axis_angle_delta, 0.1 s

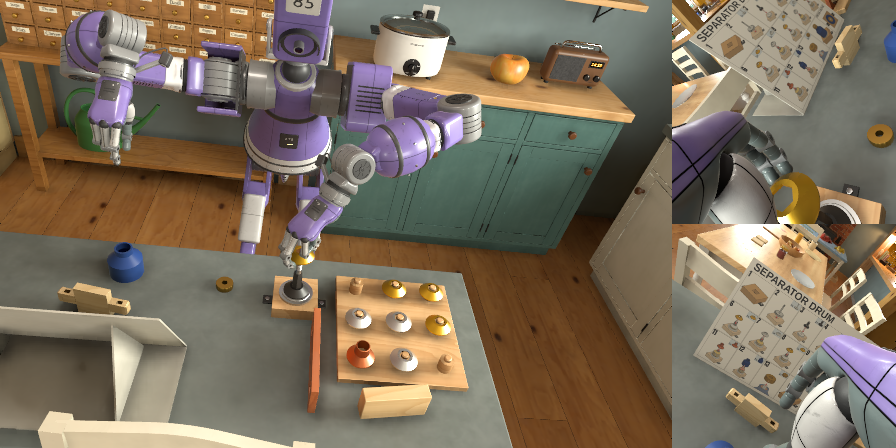R 458 -329 307, 0 0 -100, 100 -9 0, 23, tips 15 21 124, 16 73 125, 6 44 74, -10 40 66. L 541 41 151, 0 0 -100, -71 71 0, 54, tips 15 -11 124, 23 -79 126, 6 -79 125, -10 -41 62. Base. Camera 1346 -18 888, -77 12 -62, 3 99 14

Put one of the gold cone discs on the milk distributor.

right position: 0.0 0.0 0.0; gripper: 2.3; thumb: 0.0 0.0 0.0; index: 0.0 0.0 0.0; middle: -0.1 0.0 -0.1; ring: 0.0 0.0 0.0
left position: 0.1 0.0 -1.2; rotation: -0.17 -0.50 0.85 0.1; gripper: 5.0; thumb: 0.0 -0.3 0.0; index: 0.0 0.1 0.0; middle: 0.0 0.2 0.0; ring: 0.0 0.0 0.0
base: 0.0 0.0 0.0
